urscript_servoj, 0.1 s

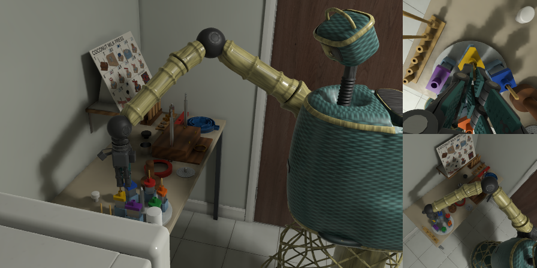R joints 124 5 41 84 136 58 45, 811 53 166, 0 0 -100, 8 -100 0, 5. Torso joints 581. Camera 427 1236 1005, 7 -89 -46, -100 -9 2
servoj([2.1584, 0.0954, 0.7137, 1.4732, 2.3698, 1.0051, 0.7811])
rq_move(244)
set_torso([0.581])

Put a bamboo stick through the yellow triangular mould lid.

servoj([2.1407, 0.0886, 0.7019, 1.4779, 2.3596, 0.9780, 0.7890])
rq_move(255)
